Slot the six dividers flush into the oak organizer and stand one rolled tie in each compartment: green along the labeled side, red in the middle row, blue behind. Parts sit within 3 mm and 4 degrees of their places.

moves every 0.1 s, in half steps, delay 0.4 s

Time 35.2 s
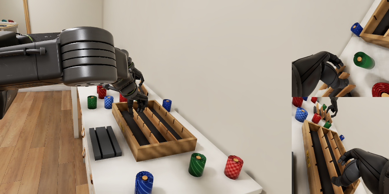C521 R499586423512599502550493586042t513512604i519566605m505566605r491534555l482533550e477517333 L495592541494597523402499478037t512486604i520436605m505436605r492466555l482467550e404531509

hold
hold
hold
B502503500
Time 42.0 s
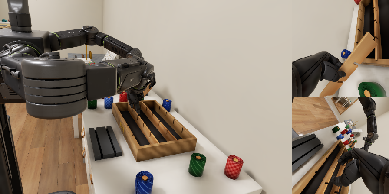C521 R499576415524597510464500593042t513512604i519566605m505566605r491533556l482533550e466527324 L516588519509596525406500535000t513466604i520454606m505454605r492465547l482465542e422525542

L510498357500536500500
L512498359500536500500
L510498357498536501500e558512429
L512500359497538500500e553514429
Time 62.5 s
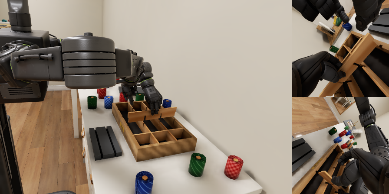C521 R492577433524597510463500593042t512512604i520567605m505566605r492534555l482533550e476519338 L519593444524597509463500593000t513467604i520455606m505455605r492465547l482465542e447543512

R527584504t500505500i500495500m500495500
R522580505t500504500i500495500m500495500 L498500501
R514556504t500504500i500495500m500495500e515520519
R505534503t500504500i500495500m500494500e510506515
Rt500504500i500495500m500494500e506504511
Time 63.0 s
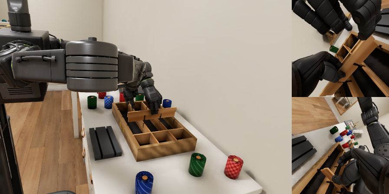C521 R494583434524597510462500592034t512516604i520562605m505562605r492534555l482533550e477521338 L519593444524597509463500593000t513467604i520455605m505455605r492464547l482465542e447543512

Rt500504500i500495500m500494500
Rt500504500i500495500m500494500
R498500501t500504500i500494500m500494500
Rt500504500i500494500m500494500
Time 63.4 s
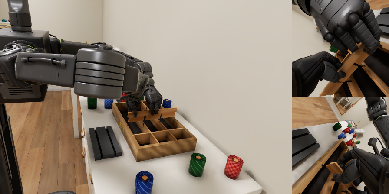C521 R497592434524597510461500592022t512521604i520556605m505555606r492534555l482533550e480525341 L519593444524597509463500593000t513467604i520455605m505455605r492464547l482465542e447543512

Rt500504500i500494500m500494500
Rt500505500i500494500m500498499
Rt500505500i500494500m500500499 L496498501500502500500
R496500501t500505500 L496500501
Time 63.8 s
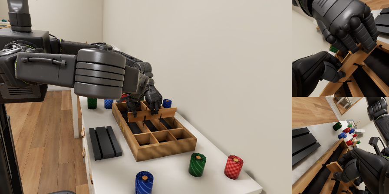C521 R497592434524597510461500592011t513525604i520549606m506548606r492534555l482533550e480525341 L519593444524597509463500593000t513467604i520455606m505455605r492464547l482465542e447543512

R497504503498502501500t501508497i499494497m499495498 L497504500500504500500
R495510504498504501500t503524489i496486493m499487494r500500498l500500498 L497512500500504503500
R495516504498506501500t505537477i494480488m498481488l501500498 L497518500500506503500
R495514504t506539474i494478488m497481488r500500497 L497516500
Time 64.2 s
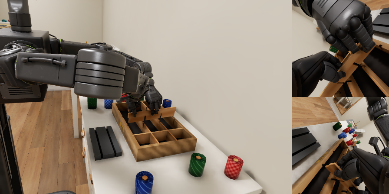C521 R497592434524597510461500592004t513529605i520545606m506546605r492534555l482533550e480525342 L519593444524597509463500593000t513467604i520455606m505455605r492464547l482465542e447543512

Rt506539474i495478488m496481488l501500498
Rr500500498
Rr500500498l500500498
Rm498480487r500500498l500500498 L497498503
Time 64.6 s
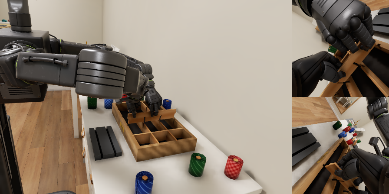C521 R497594435523597509463500593000t513531604i519543605m507544604r492534554l482533548e481526342 L519595443523597508465500594000t513467604i520455606m505455605r492464547l482465542e447544512

hold
Rr500500498l500500498
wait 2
R497498503r500501498l500501499
hold
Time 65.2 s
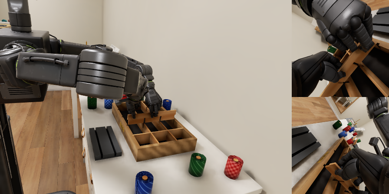C521 R497595435523597509464500593000t512531604i520543605m505543605r492534550l482533545e481526343 L519596443523597508466500594000t513467604i520455606m505455605r492464547l482465542e448545511

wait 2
R497502503500502500500r499501499l500501499 L496500501500502500500
R495504504 L496502501
R495508504 L497508503
R495510504500502500500 L497510503500502500500
R497508503
L497504500
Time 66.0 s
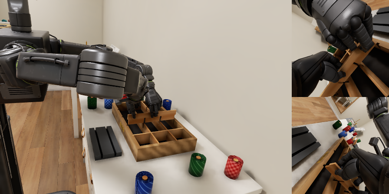C521 R497595435523597509464500593000t513531604i520543605m505543605r492535547l482534543e481526343 L519596443523597508466500594000t513467604i520455606m505455605r492464547l482465542e447545511

hold
hold
hold
R498516504501500502500 L497514505503500500500
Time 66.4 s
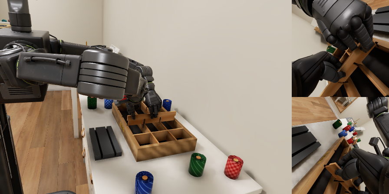C521 R496597436523597509465500594000t512531604i520543605m505543605r491535547l482535542e481526343 L519598444523597508467500594000t513467604i520455606m505455605r492464547l482465542e447546511

R498528507504500502500 L498528507505500503500
R498530507 L498530507
R497520505504500502500 L497522505504500502500t505463476i494524486
R496512501 L494512502
